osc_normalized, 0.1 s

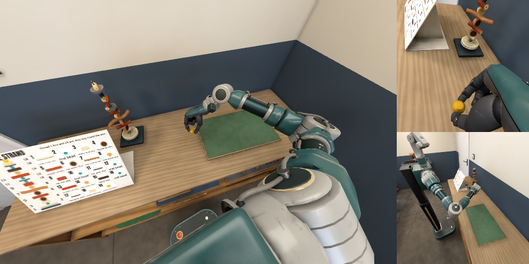R 456 -181 180, -26 27 -93, 73 69 0, 8, tips 15 30 125, 15 62 125, 7 44 71, -10 40 63, -21 40 57. Base. Head -28 55. Camera 117 -39 688, 51 -26 -82, -46 -89 0

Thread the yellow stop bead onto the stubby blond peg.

[0.076, 0.090, 0.092, -0.008, 0.006, -0.062, 1.00, 0.000, 0.000, 0.000, 0.000, 0.000, 0.000, 0.000, 0.000, 0.000, 0.000, 0.000, 0.000, 0.000, 0.000, 0.000, 0.000, 0.000, 0.000, 0.000, 0.000]
